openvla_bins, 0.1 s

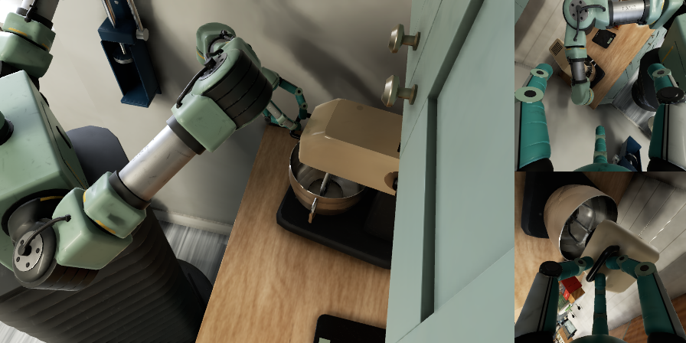R 87 -112 892, 73 62 29, 53 -25 -81, 22, tips 0 -20 145, 16 9 145, -16 9 144. L -241 -326 637, 54 77 34, -67 64 -38, 142, tips 0 82 147, 71 -41 147, -71 -41 147. Camera 971, -3 -56 -82

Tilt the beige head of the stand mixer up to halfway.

128 129 128 128 128 128 29 128 125 131 134 131 133 122 131 133 128 128 128 128 128 128 255 128 128 128 128 128 128 128 128 128
